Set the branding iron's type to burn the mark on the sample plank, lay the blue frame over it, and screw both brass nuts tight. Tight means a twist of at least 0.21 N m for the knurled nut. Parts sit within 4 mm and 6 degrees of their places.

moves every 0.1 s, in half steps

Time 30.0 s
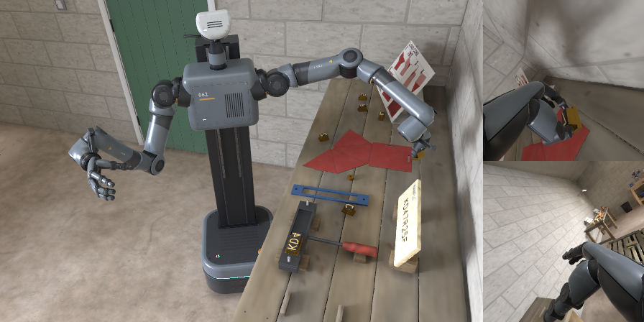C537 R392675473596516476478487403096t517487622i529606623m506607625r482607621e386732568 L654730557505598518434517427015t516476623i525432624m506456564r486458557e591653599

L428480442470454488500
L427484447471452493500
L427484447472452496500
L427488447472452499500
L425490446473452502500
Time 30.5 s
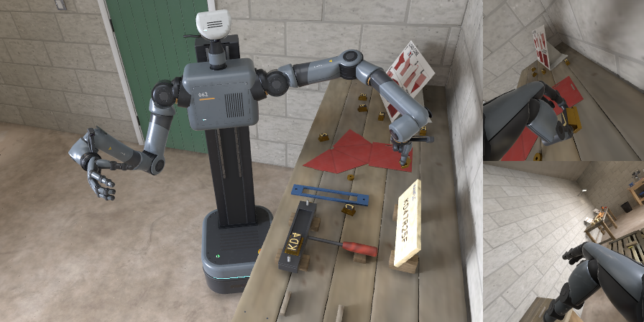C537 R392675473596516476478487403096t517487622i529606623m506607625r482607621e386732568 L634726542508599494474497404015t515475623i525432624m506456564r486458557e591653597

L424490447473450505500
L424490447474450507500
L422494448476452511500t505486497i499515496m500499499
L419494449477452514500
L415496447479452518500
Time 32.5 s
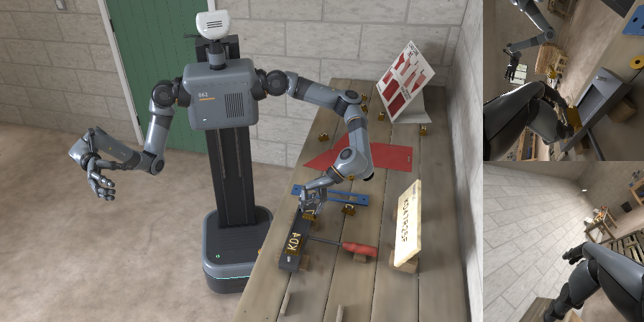C537 R392675473596516476478487403096t517487622i529606623m506607625r482607621e386732568 L538734483481584449596507474016t517476624i525431625m506455563r486458557e587687583

L434522466499484509500
L456516477
L475512487
L486506491497498501500
L493502496
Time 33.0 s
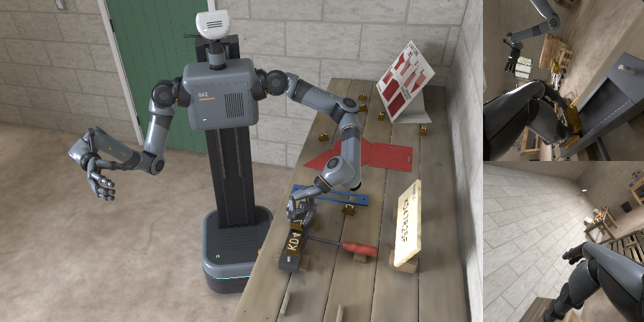C537 R392675473596516476478487403096t517487622i529606623m506607625r482607621e386732568 L530738478481583448597509479016t517476624i525431625m506455563r486458557e584692578

hold
hold
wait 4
L500500500
L500504496500498500500t501485496
L503506492
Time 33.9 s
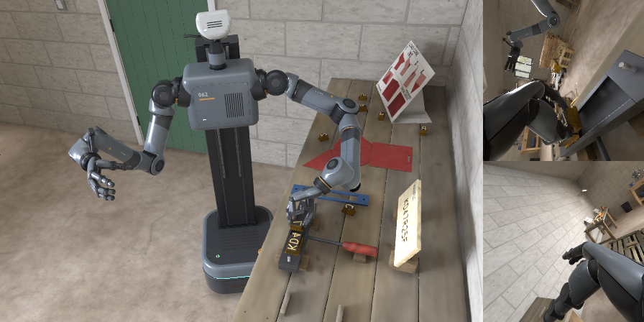C537 R392675473596516476478487403096t517487622i529606623m506607625r482607621e386732568 L530739477482583447598509480016t516475624i525431625m506455563r486458557e584693577

L503506492
L502506494
L502504494498500499500
L502504494
L499506494
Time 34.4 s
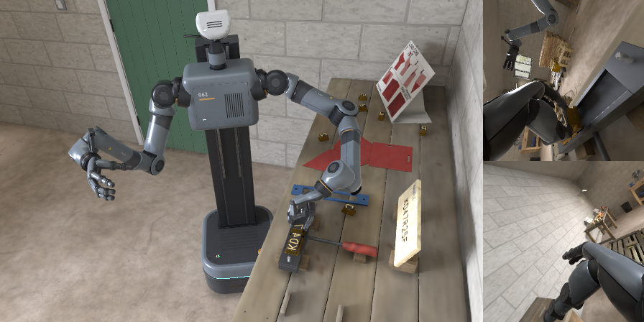C537 R392675473596516476478487403096t517487622i529606623m506607625r482607621e386732568 L530741475482583447598508480016t516475623i525431625m506455563r486458557e583694576

L495508497500498500500
L495506497
L497506498
L499508497t504486497
L501510498
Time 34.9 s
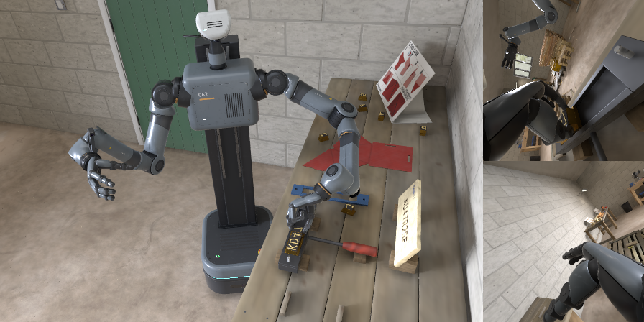C537 R392675473596516476478487403096t517487622i529606623m506607625r482607621e386732568 L530743474483583447598508481016t517476623i525431625m506455563r486458557e582696575

L501508498
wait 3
L500504500t501490498i499510498
Lt501497499i500503499
Lt500501500i500499500
Lt500501500i500499500
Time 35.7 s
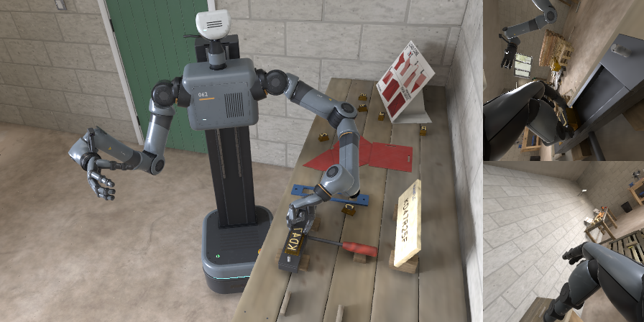C537 R392675473596516476478487403096t517487622i529606623m506607625r482607621e386732568 L530744474483583446598508481018t517477623i526430625m506455563r486458557e581696575

Lt500502500i500498500
Lt500502500i500498500
Lt501507500i501494500m500501502r500501502
Lt500511500i501489500m500501506r500501505
Lt500515500i501485500m500502507r500501505
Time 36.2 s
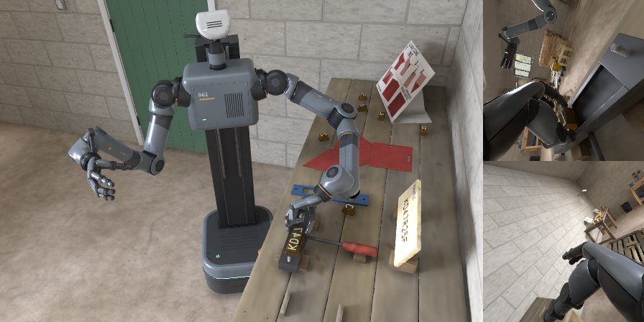C537 R392675473596516476478487403096t517487622i529606623m506607625r482607621e386732568 L530744474483583447598508481031t517486624i527421625m506456567r487459560e581696575

Lt500513500i501488500m500501507r500501506
Lt500508500m500500506r500501505
Lm500499504
Lr500500502
hold
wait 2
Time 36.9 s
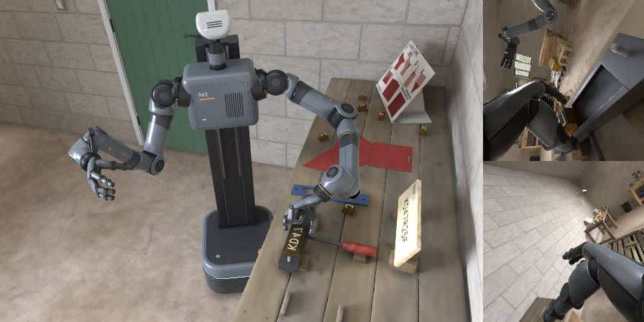C537 R392675473596516476478487403096t517487622i529606623m506607625r482607621e386732568 L530744474483583447598508481047t517497624i527411625m506456575r487460567e581696575

L500496500
L500480500
L500460500
L500436500
L500416500
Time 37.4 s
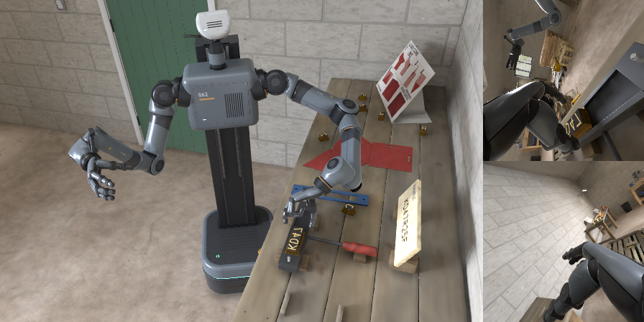C537 R392675473596516476478487403096t517487622i529606623m506607625r482607621e386732568 L530733474483583446598508481047t517497624i527411625m506456575r487460567e583692575

L500404500
L499408502501502498500
L500428500
L500452500
L500476500
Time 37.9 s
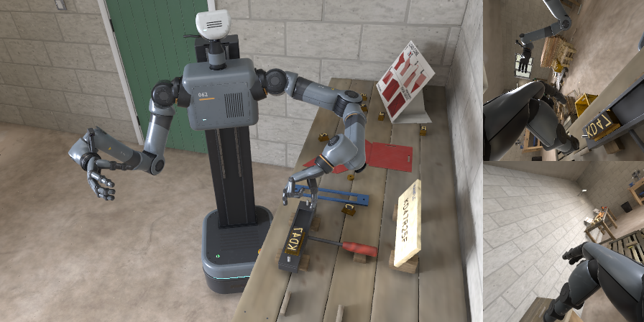C537 R392675473596516476478487403096t517487622i529606623m506607625r482607621e386732568 L529714474483583447598508480047t517497624i527411625m506456575r487460567e585683573

L500494500
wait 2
B500500501
B500500508
B500500520
R503500499 B500500535
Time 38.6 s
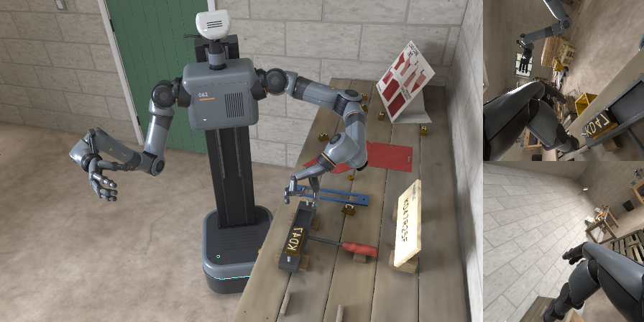C537 R395676471596516478480487403096t517487622i529606623m506607625r482607621e387732566 L533714476484583446598508483047t517497624i527411625m506456575r487460567e586683576

L506500502 B500500547
B500500556
R504498500 B500500564
L501500503500498500500 B500500570
B500500573
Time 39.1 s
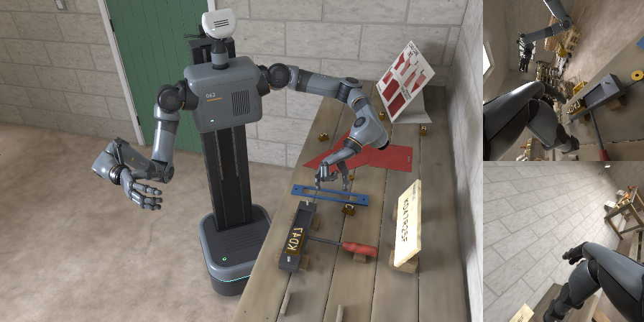C537 R430675460599516500502487401096t517487622i529606623m506607625r482607621e401732550 L563714495496583444600508505047t517497624i527411625m506456575r487460567e593682605

B500500575
B500500574
B500500570
B500500564
B500500555
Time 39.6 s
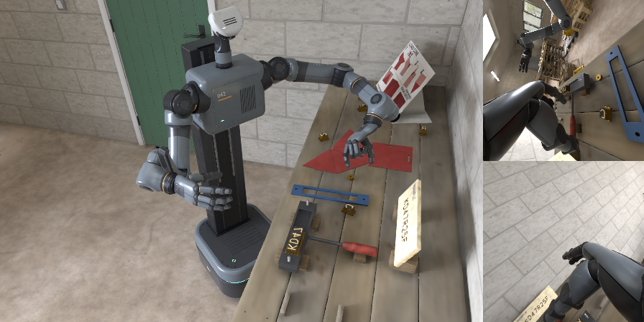C537 R474675457595516526528487405096t517487622i529606623m506607625r482607621e421732536 L592714526512583445594508532047t517497624i527411625m506456575r487460567e591682640

B500500545
L499500497 B500500533
R496500500 L498500496 B500500520
B500500508
R495500497 L497498498500502500500
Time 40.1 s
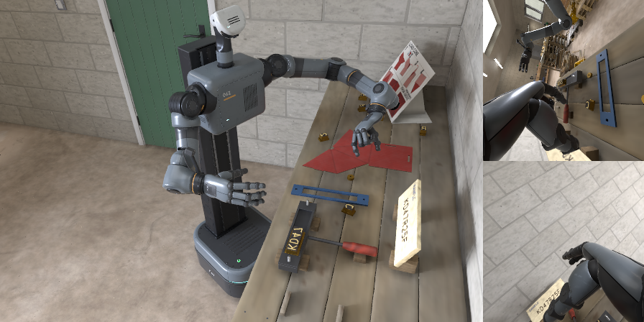C537 R491675460592516537539487409096t517487622i529606623m506607625r482607621e430732532 L602714541518583447590508543047t517497624i527411625m506456575r487460567e588682654

R497500498
hold
hold
hold
L510484511506506499500
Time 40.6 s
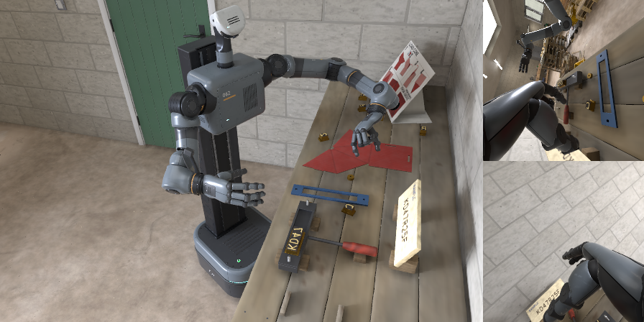C537 R491675459592516537539487409096t517487622i529606623m506607625r482607621e430732532 L601714541517583447591508542047t517497624i527411625m506456575r487460567e588683654

L522470526511512493500
L540468545520520484500
L556476561527526477500
L561482565526528469500
L560490566528528463500
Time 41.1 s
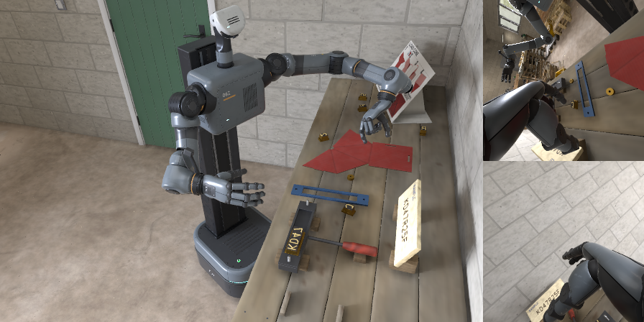C537 R491675459592516536539487409096t517487622i529606623m506607625r482607621e430732532 L613707554523588459596486523047t517497624i527411625m506456575r487460567e590673652

L556494564527530460500
L553496562526532462500
L553500562527532465500
L553502562529532466500
L554504560529534469500
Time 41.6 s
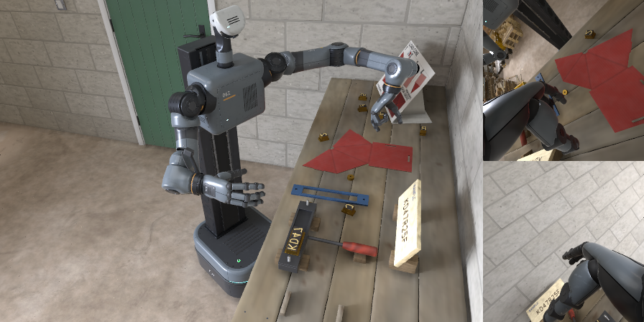C537 R491675459592516536539487409096t517487622i529606623m506607625r482607621e430732532 L628706572542586471587453487047t517497624i527411625m506456575r487460567e590664653

L554506560530536472500
L554508560530538474500
L555510563533538478500
L556512561535538482500
L556514561537538486500
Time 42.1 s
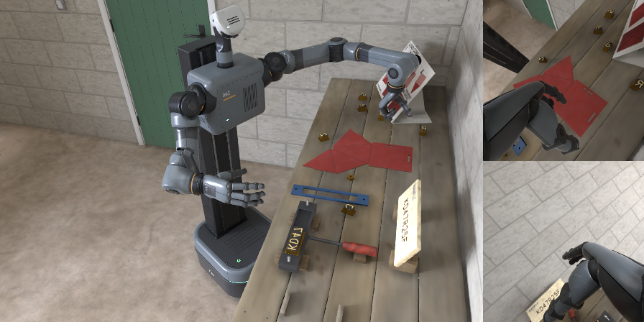C537 R491675459592516537539487409096t517487622i529606623m506607625r482607621e430732532 L644708590552583479563447444047t517497624i527411625m506456575r487460567e589660655

L558516562538538489500
L561518565539538491500
L562522567541538495500
L563526568539538498500
L565532569536538499500
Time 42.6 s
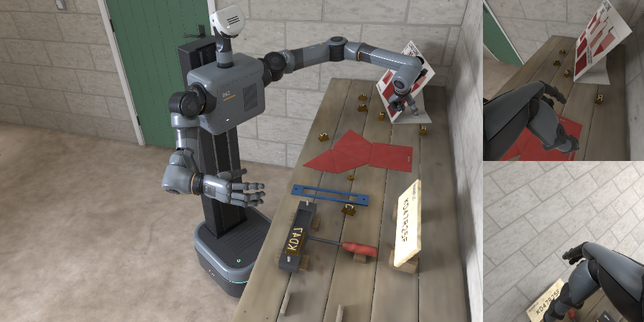C537 R491675459592516536539487409096t517487622i529606623m506607625r482607621e430732532 L660714608550586491533471410047t517497624i527411625m506456575r487460567e589660655

L566536572533538500500
L562542570527538498500
L560548569521536497500
L559556568513536494500
L555562566506536494500
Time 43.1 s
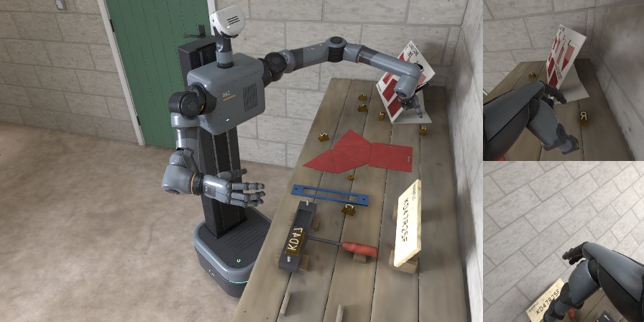C537 R491675459592516537539487409096t517487622i529606623m506607625r482607621e430732532 L677726628549587494500493400047t517497624i527411625m506456575r487460567e588661659

L549570562499532494500
L542574553494526494500
L530564538496516495500
L517552522498508496500
L508532510
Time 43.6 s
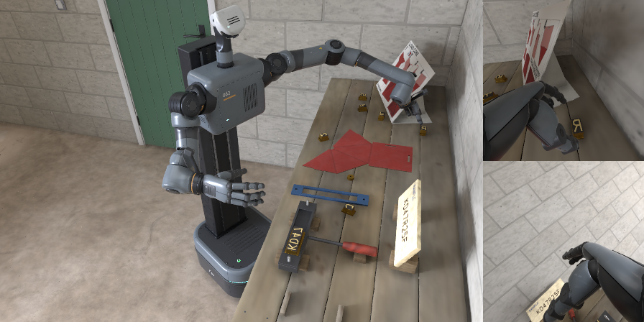C537 R491675459592516537539487409096t517487622i529606623m506607625r482607621e430732532 L687741639550585483481492402047t517497624i527411625m506456575r487460567e587667662

L504518505500502500500
hold
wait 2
L500500500
hold
hold
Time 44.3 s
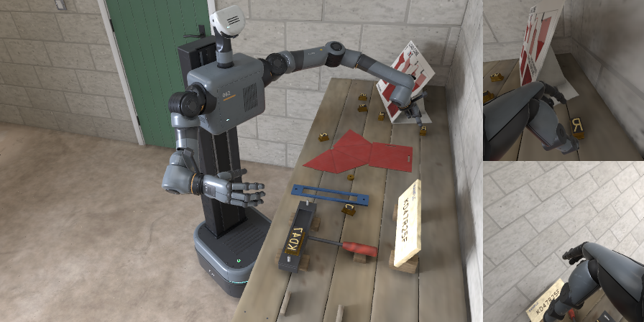C537 R491675459592516536539487409096t517487622i529606623m506607625r482607621e430732532 L688745640550585482479492403047t517497624i527411625m506456575r487460567e587668662

L507512497t500495500i499506500
L513524494500502500500t500490500i499511500
L516532489t500489500i499505500
L517534492t500497500i499505500
L513530494t500498500
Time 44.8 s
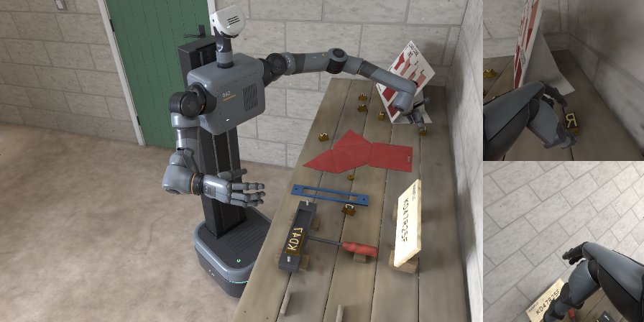C537 R491675459592516536539487409096t517487622i529606623m506607625r482607621e430732532 L692752639550585482478492403033t517488624i527420625m506456575r487460567e589674656

L509524496
L507516497t500498500
L504510498t500499500i500503500
Lt500494499i499508499m500500498r500500498
Lt500498500i500502500m500500501r500501500
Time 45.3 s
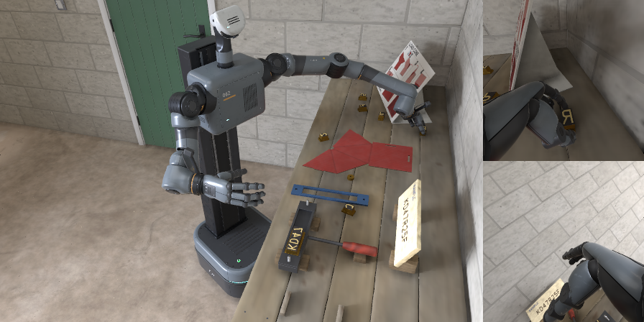C537 R491675459592516536539487409096t517487622i529606623m506607625r482607621e430732532 L693756638550585482478492403025t517484623i526427624m506456574r487460566e589677653

Lt500500501i500497500m500500501r500500501
Lt500502500r500500501
Lt500498500i500503500
Lt500491499i499510500
Lt500487500i499511500
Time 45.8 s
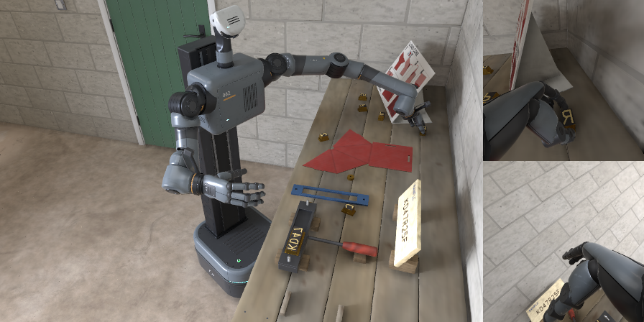C537 R491675459592516537539487409096t517487622i529606623m506607625r482607621e430732532 L693755638550585482478492403020t517479623i526430625m506456575r487460567e589677653

Lt500496500i500502500
L500500500t501494499i500505498m500500498r500500498
Lt501489497i499511496m500500497r500500497
L500498500t501486496i499513496m500500497r500500497
L500482500t502485497i499514497m500500497r500500497
L499462497m500500497r500500497
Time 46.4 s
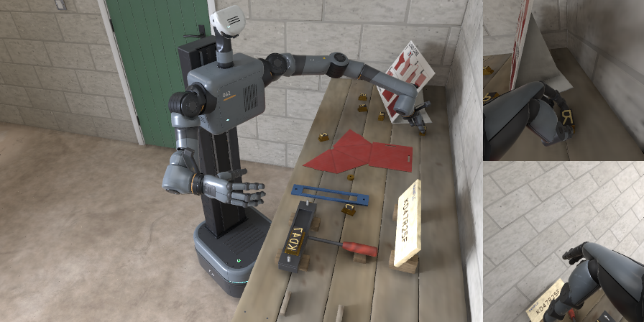C537 R491675459592516536539487409096t517487622i529606623m506607625r482607621e430732532 L693754638550585482478492403015t515476623i525431624m506456571r487460563e589677653

L495440482501500498500i499514496m500500497r500500497
L489428462502500497500m500500497r500500497
L483430437503500495500
L476440418506500494500m500500497r500499497
L471452408504502493500
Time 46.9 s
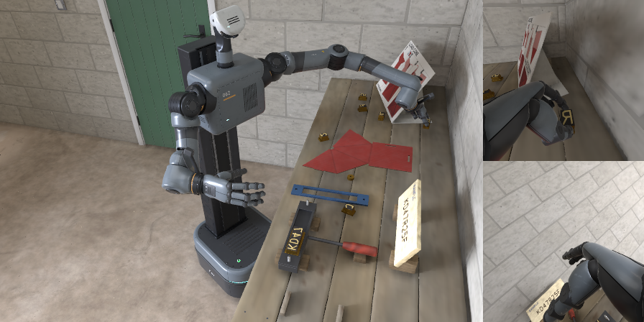C537 R491675459592516537539487409096t517487622i529606623m506607625r482607621e430732532 L690739628552584484478495403015t515476623i525432624m506456568r487460559e590668654

L468460404502504494500m500500497
L464466404500504496500r500499499
L458470405500506496500
L454474405500510496500
L453478406500510496500
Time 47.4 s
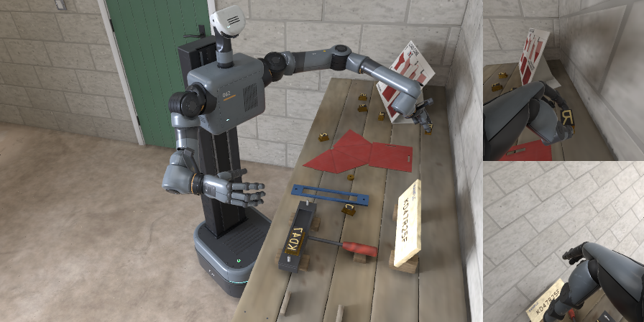C537 R491675459592516536539487409096t517487622i529606623m506607625r482607621e430732532 L679729598556581482472498404015t515476623i525432624m506456564r487458557e591667647

L451480410499512497500
L446482409499514497500
L444484413499514497500t505485496m500499499r500499500
L440486415498514499500
L436488417500516500500
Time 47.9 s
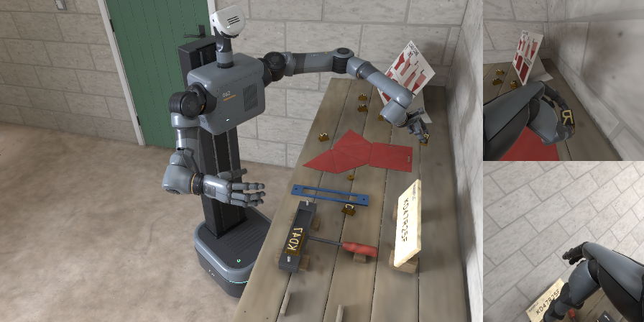C537 R491675459592516536539487409096t517487622i529606623m506607625r482607621e430732532 L666725576555580476462498408016t516476623i525432624m506455564r486457557e592667639

L435490419501518498500
L430490420500520500500
L428492424500520500500
L426492427501520498500
L423494428503520499500
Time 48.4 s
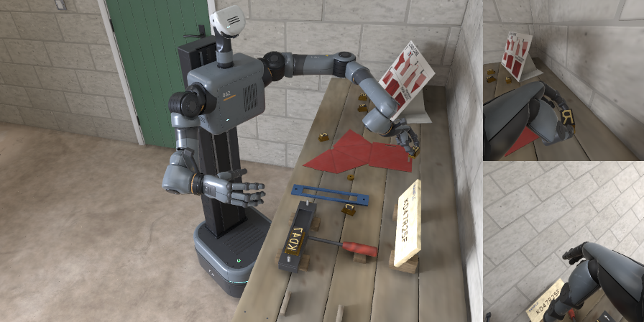C537 R491675459592516536539487409096t517487622i529606623m506607625r482607621e430732532 L648723553550580467446499416016t516476623i525432624m506455563r486457557e592668630

L421496431502522501500
L420496433502524501500
L418498439503524499500
L417498440503524499500
L414500441502526501500
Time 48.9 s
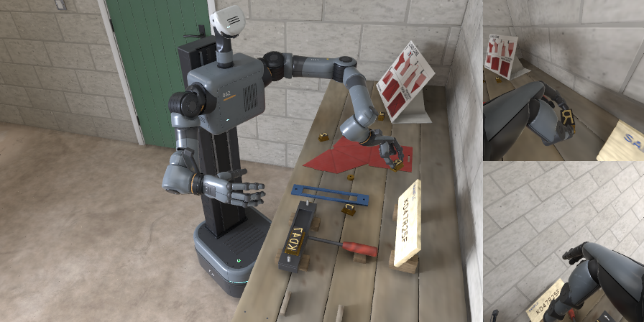C537 R491675459592516536539487409096t517487622i529606623m506607625r482607621e430732532 L623723532541581458427501431016t516476623i525432624m506455563r486457557e591669620

L410502443502526501500
L410502448502526501500
L409502450502528501500
L410504452502530501500
L408504451502530501500
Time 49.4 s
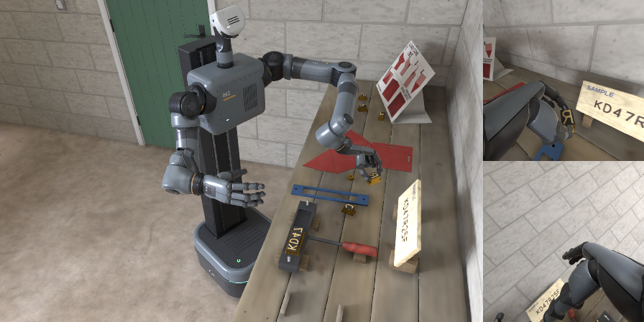C537 R491675459592516536539487409096t517487622i529606623m506607625r482607621e430732532 L597724516528582450412502453016t517476623i525432624m506455563r486457557e588670610

L408506454502530501500
L406508457501530503500
L405508459502530504500
L407510460502530504500
L407514460501532506500
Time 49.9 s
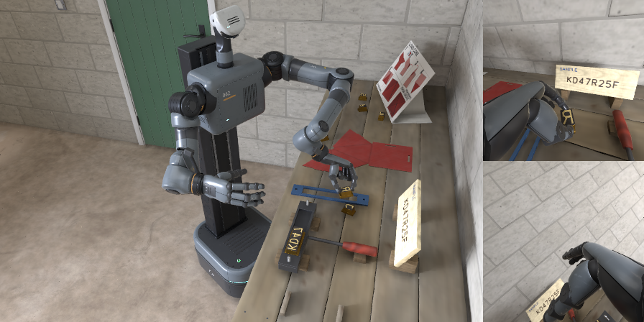C537 R491675459592516536539487409096t517487622i529606623m506607625r482607621e430732532 L571727503511584446402500480016t517476623i525432624m506455563r486457557e583672599

L404516461501532506500
L406516462501532506500
L409520461501530506500
L409524461501528506500
L414528460501526506500
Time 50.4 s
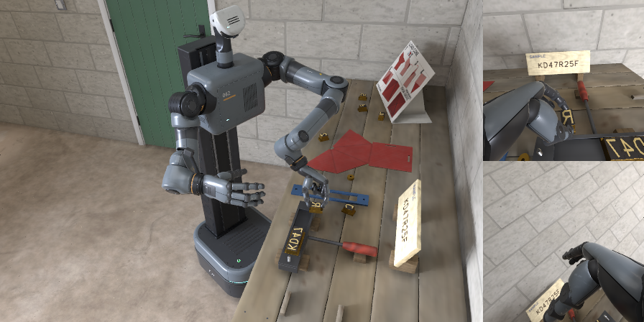C537 R491675459592516536539487409096t517487622i529606623m506607625r482607621e430732532 L544733492492585448400496509016t517476623i525432624m506455563r486457557e575675589

L438526468502518504500e469524471
L462522478501508503500
L480514487
L489508495499502502500
L494504498
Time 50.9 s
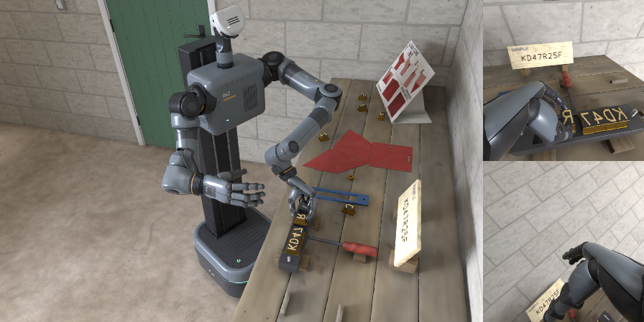C537 R491675459592516536539487409096t517487622i529606623m506607625r482607621e430732532 L534739486485585450402493518016t517476623i525432624m506455563r486457557e569680583

hold
L500498500
hold
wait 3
L498500499
L498502496
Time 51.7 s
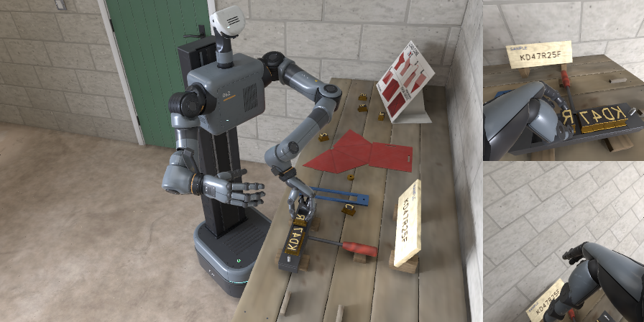C537 R491675459592516537539487409096t517487622i529606623m506607625r482607621e430732532 L533739485485585450402493518016t517476623i525432624m506455563r486457557e568680583

L497504493
L498504492498498499500
L498504492
L497504493
L497506493
